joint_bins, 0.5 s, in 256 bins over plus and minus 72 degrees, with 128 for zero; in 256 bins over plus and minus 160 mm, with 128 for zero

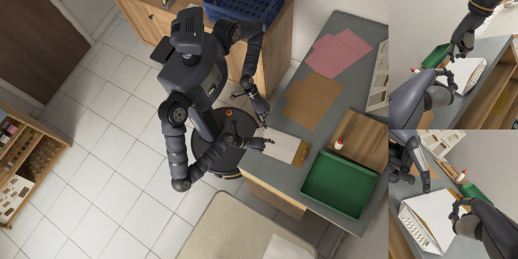R joints 30 47 -87 123 -19 -54 75, 381 -68 835, 25 13 -96, 85 45 28, 0, tips 33 78 94, 28 109 122, 6 40 64, -10 38 59, -22 38 55. L joints 0 45 -64 133 -22 -55 56, 308 66 848, 22 -13 -97, -85 46 -25, 0, tips 33 -78 94, 28 -109 121, 5 -41 64, -10 -38 59, -22 -38 55. Torso joints 771. Base. Camera 717 -478 2454, -40 18 -90, 81 53 -25

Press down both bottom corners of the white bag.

93 135 120 132 57 116 161 0 128 128 128 128 128 128 128 128 128 128 128 128 128 128 128 121 133 128 132 121 130 132 0 128 128 128 128 128 128 128 128 128 128 128 128 128 128 128 128 128 128 128
